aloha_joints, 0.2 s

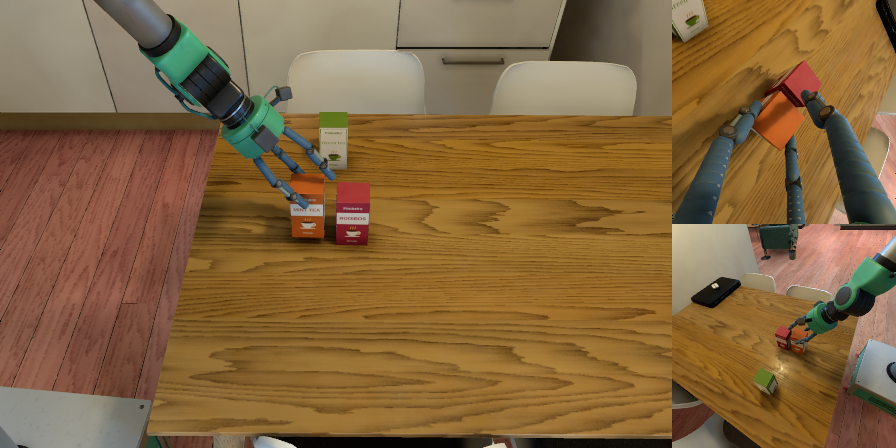R joints -43 6 62 81 90 -22 32, 651 425 890, 60 6 -80, 79 7 61, 71. Torso joints 154. Camera 775 -425 1640, -6 70 -71, 100 9 1
[-0.745, 0.107, 1.077, 1.416, 1.563, -0.377, 0.557, 0.55, 0.154]

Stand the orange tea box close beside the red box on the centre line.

[-0.746, 0.107, 1.085, 1.412, 1.557, -0.376, 0.564, 0.54, 0.154]
